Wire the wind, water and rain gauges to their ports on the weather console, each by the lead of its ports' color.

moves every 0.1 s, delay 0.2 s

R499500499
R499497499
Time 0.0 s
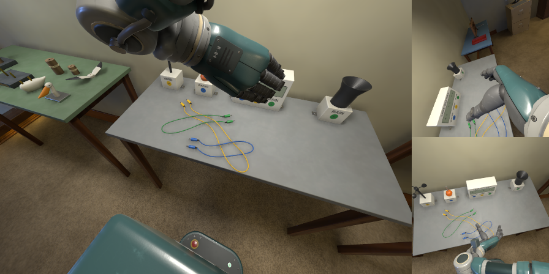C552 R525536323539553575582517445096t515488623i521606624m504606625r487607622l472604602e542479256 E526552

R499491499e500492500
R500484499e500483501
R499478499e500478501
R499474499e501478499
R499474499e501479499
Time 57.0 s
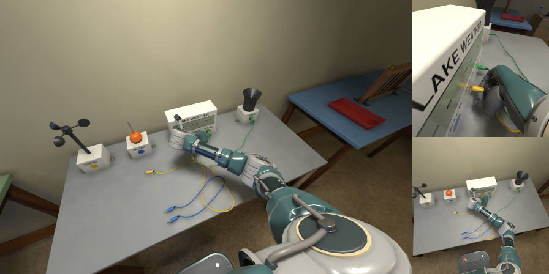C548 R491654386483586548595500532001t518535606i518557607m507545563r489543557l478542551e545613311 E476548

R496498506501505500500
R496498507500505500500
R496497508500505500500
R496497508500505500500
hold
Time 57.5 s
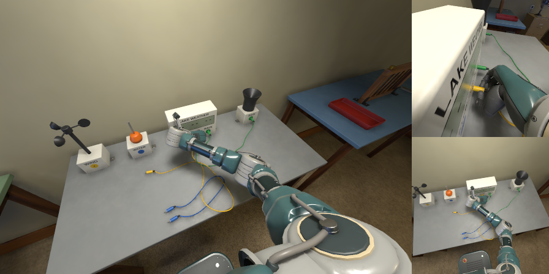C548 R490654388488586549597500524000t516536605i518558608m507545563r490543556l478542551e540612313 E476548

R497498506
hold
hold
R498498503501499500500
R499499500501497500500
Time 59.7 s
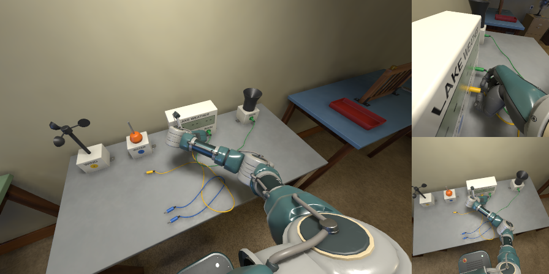C548 R492650384488586550597500525010t517529607i518565608m507544567r490542558l478540553e544612312 E476548

R511487473r500500502l500500502e506522476
R506494486500501500500m500500502r500500502e495525475
R502499494r500500502l501500502e495512487
Rr500500502e498502498
R500500499
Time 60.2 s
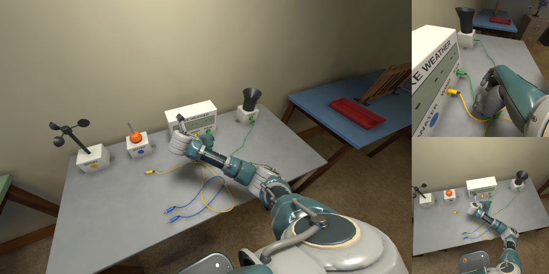C548 R498641369487586550597500526011t517528606i517566607m507544573r490541564l478539558e551619304 E476548

Rr500499501
B500504500
B500513500
B500523500
B500533499
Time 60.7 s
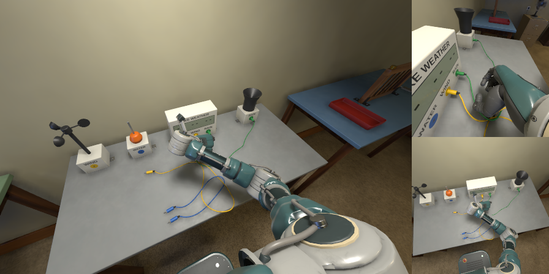C548 R498641369487586550597500525011t517528606i517566607m507543574r490540566l479539559e551620303 E476548

B500541499
B500548499
B500554499
B500559499
B500563499
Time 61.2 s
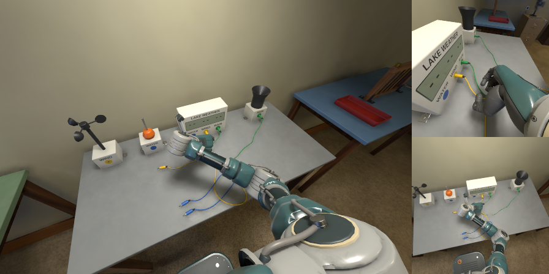C548 R498641369487586550597500525011t517528606i517566607m507543574r490540566l479539559e550620303 E476548

B500567499
B500569498
B500569498
B500568499
B500566499
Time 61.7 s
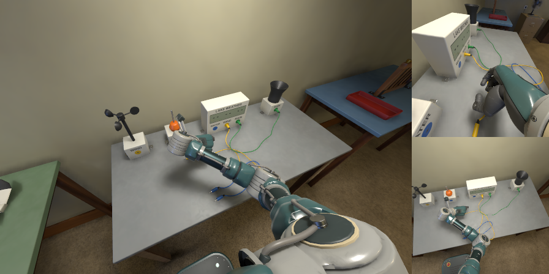C548 R498641369487586550597500525011t517528606i517566607m507543574r490540566l479539559e551620303 E476548

B500563499
B500558499
B500552499
B500546499
B500538499
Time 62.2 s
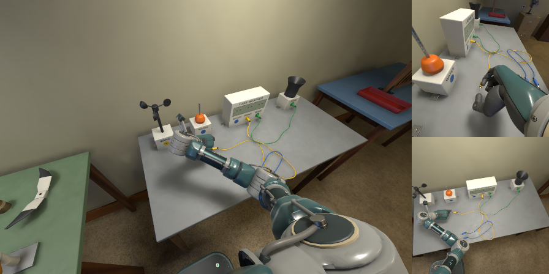C548 R499641369487586550597500525011t517528606i517566607m507543574r490540566l479539559e552620303 E476548

B500530499
B500521499
B500512500
hold
hold
